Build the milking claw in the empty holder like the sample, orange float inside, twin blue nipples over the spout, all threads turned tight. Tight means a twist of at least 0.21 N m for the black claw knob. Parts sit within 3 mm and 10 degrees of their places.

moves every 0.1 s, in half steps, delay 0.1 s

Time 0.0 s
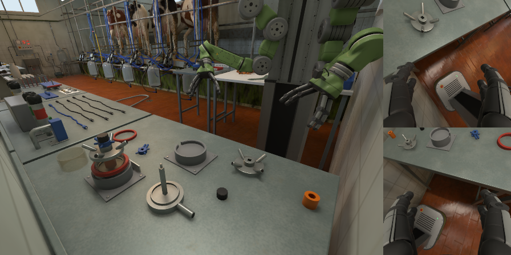C526 R514561481489578438405511530126t518426647i518574647m482574647r482426647e593534505 L592561398445583511478473594126t518574647i518426647m482426647r482574647e650538459

hold
R500494500 L500494500
R500480500e500482500 L500480500e500482500
R500464500e500464500 L501464502e500466500
R502456501e500456500 L500454500e500456500
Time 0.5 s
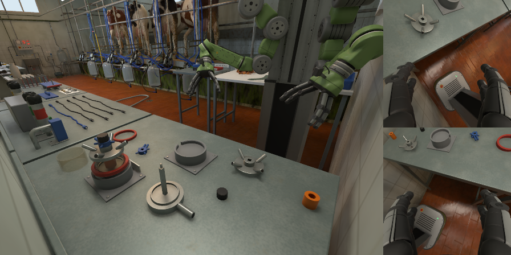C526 R514556480489578438405511530126t518426647i518574647m482574647r482426647e593530505 L592556398445583511478473594126t518574647i518426647m482426647r482574647e650535458

R502458501e500458500 L502458499e500458500
R501468502e502466499 L502470499e501464502
R500486500 L501486502
hold
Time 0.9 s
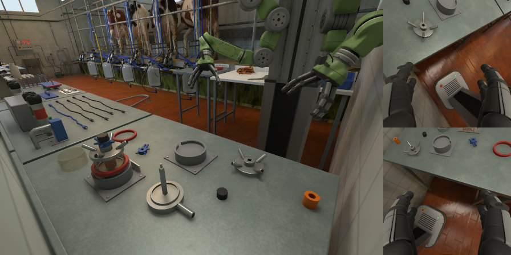C526 R514550481489578438405511530126t518426647i518574647m482574647r482426647e593523505 L592550398445583511478473594126t518574647i518426647m482426647r482574647e650528459

L500500500
hold
hold
hold
Re498510501 Le500498500
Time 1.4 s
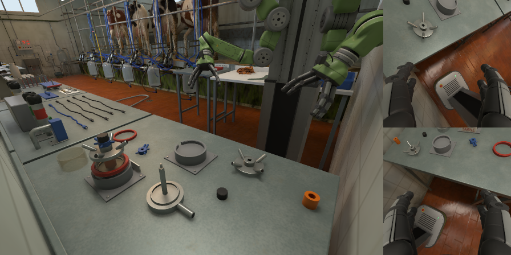C526 R514550480489578438405511530126t518426647i518574647m482574647r482426647e593524505 L592551398445583511478473594126t518574647i518426647m482426647r482574647e650528458

Re498502499
hold
hold
hold
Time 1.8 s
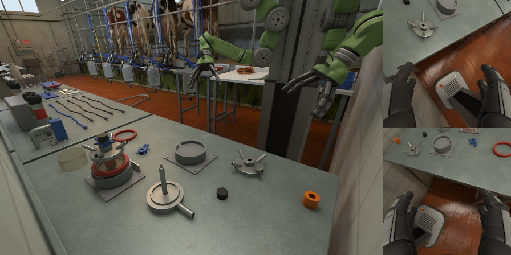C526 R514550480490578438405511530126t518426647i518574647m482574647r482426647e593524505 L592551398445583511478473594126t518574647i518426647m482426647r482574647e650527459

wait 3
Re498508501
Re496516501 Lt500499500i500501500m500501500r500499500e499502498
R495496489502500501500t500504500i500497500m500497500r500503500 L494496487499496498500t500494500i500506500m500506500r500494500
R484492471505498505500t500509503i500486504m500486504r500514504 L483490468498490492500t500488500i500512500m500512500r500488500
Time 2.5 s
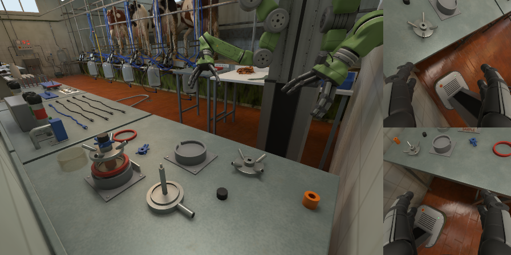C526 R514550480489578438405511530126t518426647i518574647m482574647r482426647e592526506 L592551398445583511477473594126t518573647i518427647m482427647r482573647e650528458

R500500500500500500500t500521505i500468506m500468506r500532506 L500500500500500500500t500489500i500511500m500511500r500489500
Rt500532504i500452502m500452502r500548502 Lt500491500i500511500m500511500r500489500
Rt500527501i500460499m500460499r500540499 Lt500494500i500511500m500511500r500489500
Rt500518498i500473495m500473495r500527495 Lt500495500i500511500m500511500r500489500
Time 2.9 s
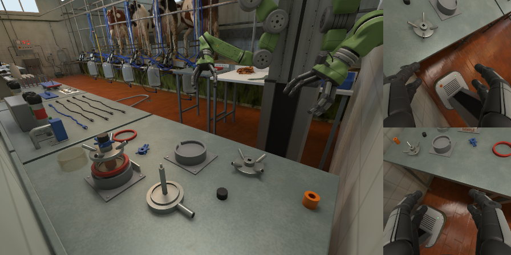C526 R514550480489578438405511530064t518454652i518535652m482535652r482465652e592526506 L592551398445583511477473594102t518559647i518441647m482441647r482559647e650528458

Ri500490497m500490497r500510497 Lt500495500i500511500m500511500r500489500
Rt500481497i500520497m500520497r500480497 Lt500493500i500511500m500511500r500489500
Rt500487496i500529498m500529498r500471498 Lt500492500i500511500m500511500r500489500
Rt500486497i500531499m500531499r500469499 Lt500492500i500511500m500511500r500489500
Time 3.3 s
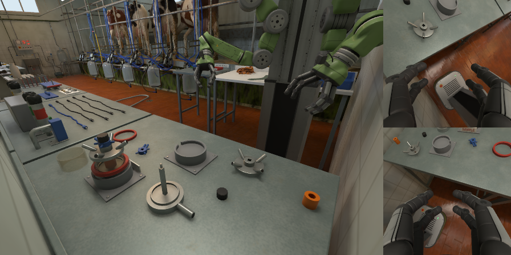C526 R514550480489578438405511530058t518455649i518529648m482529648r482471648e592526506 L592551398445583511477473594081t518552647i518455647m482455647r482545647e650528458

Rt500489498i500524499m500524499r500476499 Lt500491500i500512500m500512500r500488500
Rt500485499i500520499m500520499r500480499 Lt500491500i500512500m500512500r500488500
Rt500485500i500517499m500517499r500483499 Lt500492500i500505500m500505500r500495500
Rt500490500 Lt500489500i500506500m500506500r500494500
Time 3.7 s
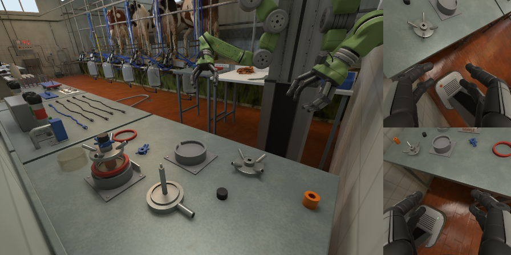C526 R514550480489578438405511530111t518436646i518563647m482563647r482437647e592526506 L592551398445583511477473594054t518539647i518469647m482469647r482531647e650528458

Rt500494500 Lt500488500
Rt500498500i500502500m500502500r500498500 Lt500494499i500511498m500511498r500489498
Li500501500m500501500r500499500
Lt500498500i500499500m500499500r500501500
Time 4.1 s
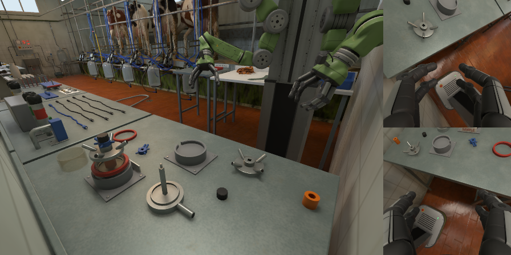C526 R514550480489578438405511530122t518430647i518569646m482569646r482431646e592526506 L592551398445583511477473594037t518530647i518476646m482476646r482524646e650528458

L501500496499498498500
L497504482499494496500
L491508459497490490500t500499500
L481512433498484484500
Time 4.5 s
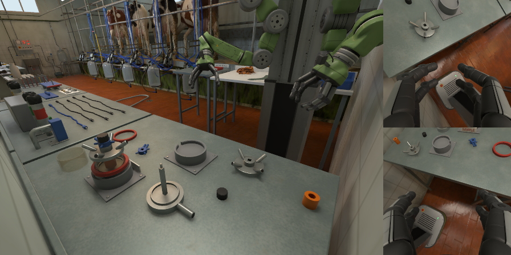C526 R514550480489578438405511530122t518431647i518569647m482569647r482431647e592526506 L591551395447584509474474593038t518528647i518473647m482473647r482527647e649528455

L473508410495476481500
L462500394490470480500
L452486387486466481500
R501500502 L441470388485464483500e442492406
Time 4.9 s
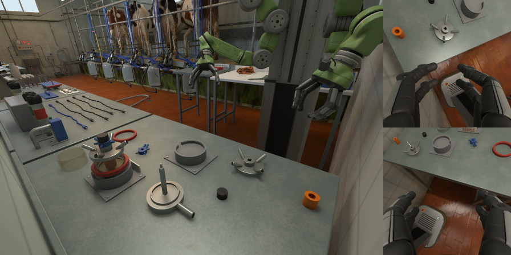C526 R514550480489578438405511530122t518431647i518569647m482569647r482431647e592526506 L585553376458591497455482588038t518527647i518473647m482473647r482527647e641529437

L437456395482462486500e436486412
L435448408480464489500e436478427
L440444426481468493500e440472442
L451448445485476498500e451476458
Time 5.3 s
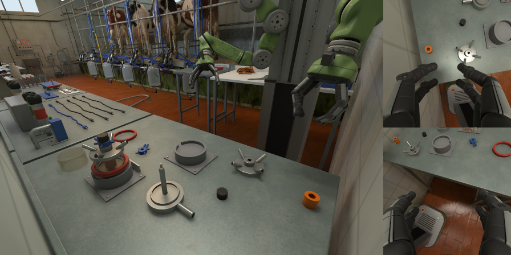C526 R514550480489578438405511530122t518431647i518569647m482569647r482431647e592526505 L572544354471593478434497575038t518527647i518473647m482473647r482527647e628524420

L467462466489484499500e466484474
L483478482494490500500e482492488
L495490495496496501500e493498498
Le501502502
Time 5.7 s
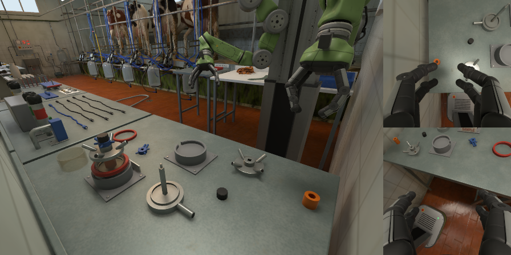C526 R514551480489578438405511530122t518431647i518569647m482569647r482431647e592526505 L566538347475592469426502567038t518527647i518473647m482473647r482527647e623521416

hold
hold
hold
hold
L502498501
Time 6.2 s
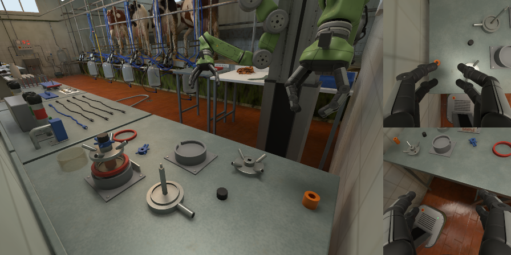C526 R514551480489578438405511530122t518431647i518569647m482569647r482431647e592526505 L566538347474591469426502567038t518527647i518473647m482473647r482527647e623522417

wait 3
R500500500
R491504498504498501500
R478510494510496499500
R463514487516492500500
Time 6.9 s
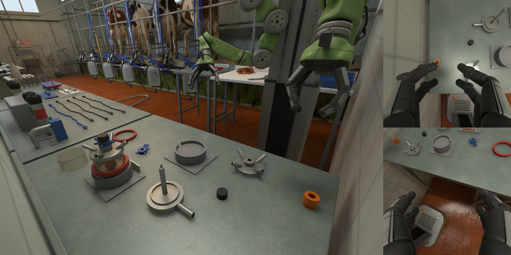C526 R512551480490579440405510529122t518431647i518569647m482569647r482431647e590527507 L566538347474591469426502567038t518527647i518473647m482473647r482527647e623522417

R450514477521490502500
R438510463524490506500
R429502445526490509500
R425492425527490513500
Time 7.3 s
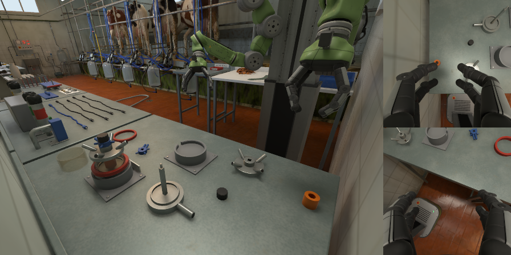C526 R501554474492587452403504524122t518431647i518569647m482569647r482431647e575529510 L566538347474591469426502567038t518527647i518473647m482473647r482527647e623522417

R428478406526490518500
R438466389522490521500e410496455 L502498501e500498500
R449454379517492524500e450498468 Le499502498
R466448379513494523500e438484436 Le498500499
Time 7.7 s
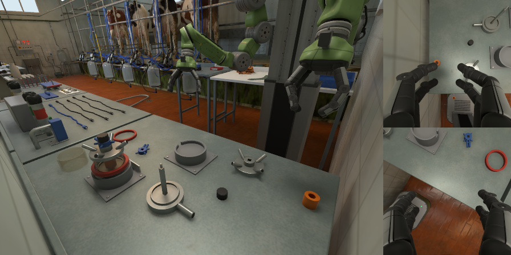C526 R486550453484593467402489516122t518431647i518569647m482569647r482431647e557527502 L566538347474591469426502567038t518527647i518473647m482473647r482527647e623522417

R481444387510494520500
R491450403505494517500
R500460425502496514500
R502474456501498510500
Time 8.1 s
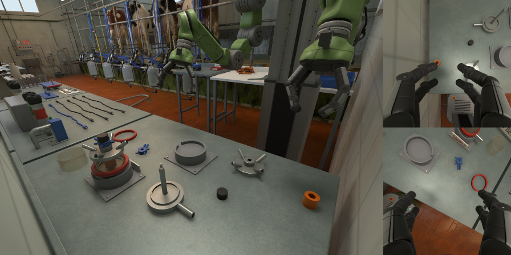C526 R482540431473592473404475511122t518431647i518569647m482569647r482431647e549523489 L566537347474591469426502567038t518527647i518473647m482473647r482527647e624522417

R503488482
hold
hold
hold
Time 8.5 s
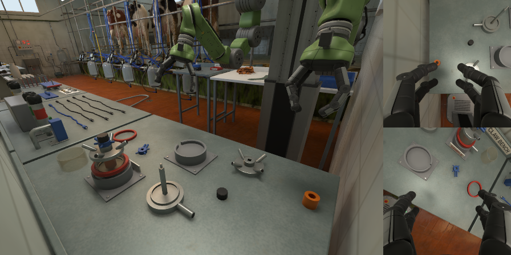C526 R482538427470591473405472510122t518431647i518569647m482569647r482431647e549523488 L566537347474591469426502567038t518527647i518473647m482473647r482527647e624522417

hold
hold
hold
R503498503
hold
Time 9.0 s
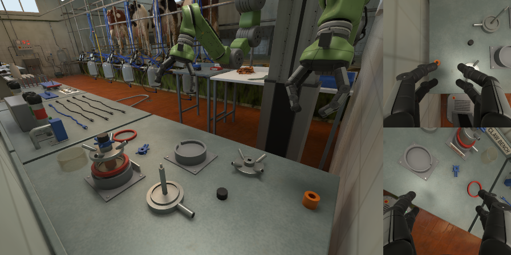C526 R482538427470591473405472510122t518431647i518569647m482569647r482431647e549523488 L566538347474591469426502567038t518527647i518473647m482473647r482527647e623522417

hold
hold
B501499500
B507494501
R501498502 B516487502
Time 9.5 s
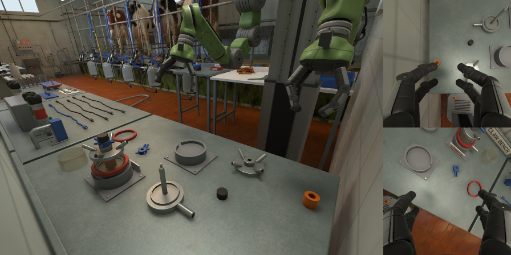C526 R482538427470591473405472510122t518431647i518569647m482569647r482431647e547523488 L566537347474591469426502567038t518527647i518473647m482473647r482527647e622522417

B527479504
B535472505
B543466506
B548462506
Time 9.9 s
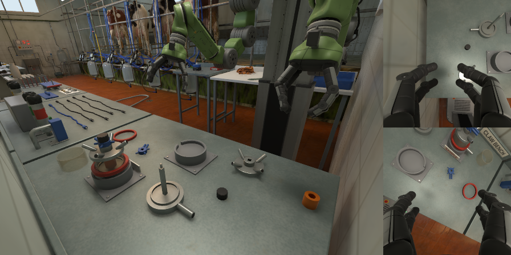C526 R469537424470591472405471509122t518431647i518569647m482569647r482431647e530523485 L553537345474591468425502567038t518527647i518473647m482473647r482527647e606522414

B551459507
B552458507
B552458508
B550461507
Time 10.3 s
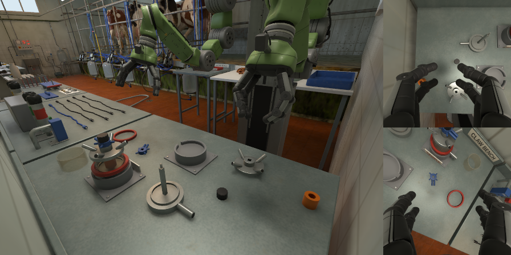C526 R438538416471591472404472507122t518431647i518569647m482569647r482431647e503523479 L525538338475591468424502565038t518527647i518473647m482473647r482527647e580522410

B545464506
B539469505
B531475504
B522482503
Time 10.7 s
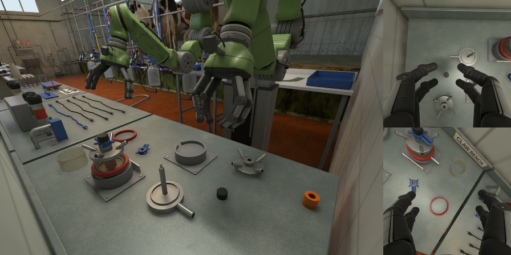C526 R417538410472592471404472505122t518431647i518569647m482569647r482431647e482523474 L505538334476591467423502564038t518527647i518473647m482473647r482527647e560522407

B513490502
hold
hold
hold
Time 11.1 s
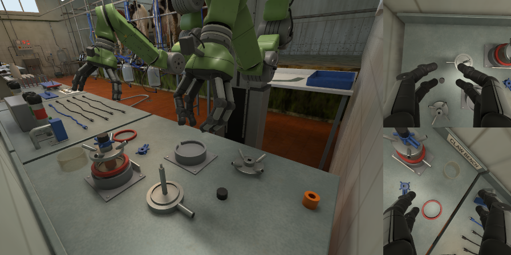C526 R414538409472591471404472505122t518431647i518569647m482569647r482431647e478523473 L502537333476591467423502563038t518527647i518473647m482473647r482527647e557522406

hold
hold
hold
hold
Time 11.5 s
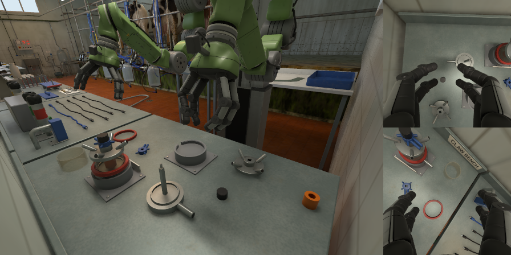C526 R415537408471591471404472505122t518431647i518569647m482569647r482431647e478522473 L503538333476591467423502563038t518527647i518473647m482473647r482527647e556522406

hold
hold
hold
Re502490501 L490504507505500496500e491484496
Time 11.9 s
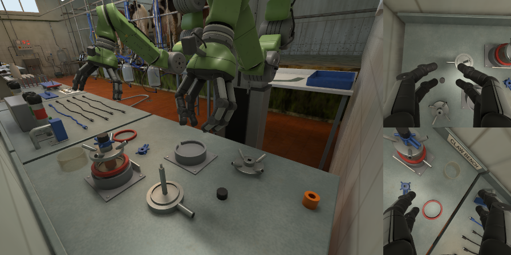C526 R415538408472591471404472505122t518431647i518569647m482569647r482431647e478523473 L502537333476591467423502563038t518527647i518473647m482473647r482527647e556522406

L472514512510500493500
L455522519517500487500
L446530523522500483500
L439530526524500483500
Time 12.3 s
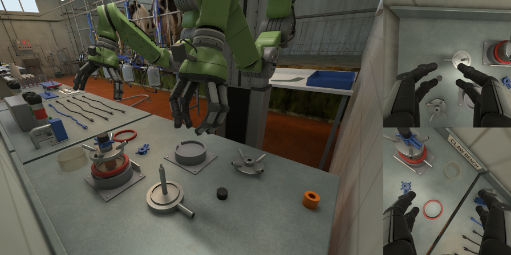C526 R415538408472591471404472505122t518431647i518569647m482569647r482431647e478521473 L496541336482595476423502563038t518527647i518473647m482473647r482527647e550516402

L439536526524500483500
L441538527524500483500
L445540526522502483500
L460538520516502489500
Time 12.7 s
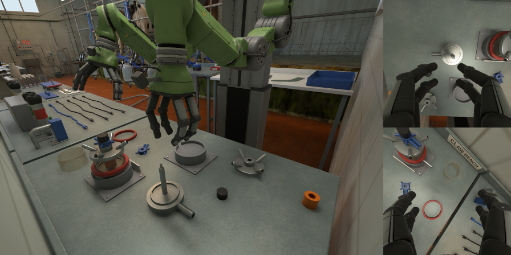C526 R415538408472591471404472505122t518431647i518569647m482569647r482431647e478521474 L483549341496600494423501564038t518527647i518473647m482473647r482527647e538508396

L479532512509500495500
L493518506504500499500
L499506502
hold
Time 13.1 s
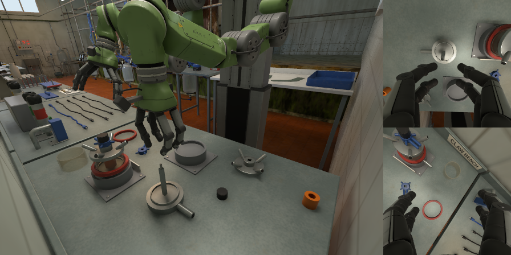C526 R414538408472591471404472505122t518431647i518569647m482569647r482431647e478521474 L479555343500600500423500564038t518527647i518473647m482473647r482527647e535507395

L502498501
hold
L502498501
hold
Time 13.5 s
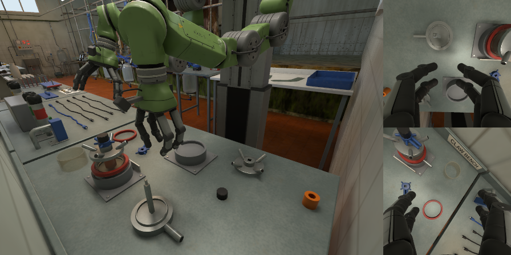C526 R415538408472591471404472505122t518431647i518569647m482569647r482431647e478521474 L479555344500600500423500564038t518527647i518473647m482473647r482527647e535507395

hold
L502482499
L500468492497500503500
L494472471490498507500
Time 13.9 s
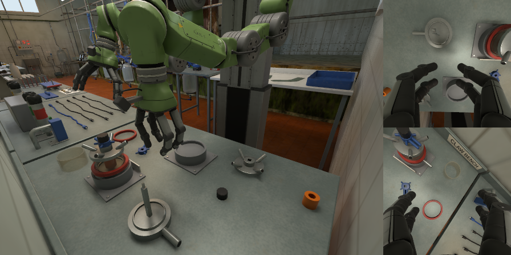C526 R414538408472591471404472505122t518431647i518569647m482569647r482431647e478521474 L479553343499600500423500564038t518527647i518473647m482473647r482527647e535506394

L488488451483496513500
L486510442482498516500
L488526443482498516500
L493536460486498510500
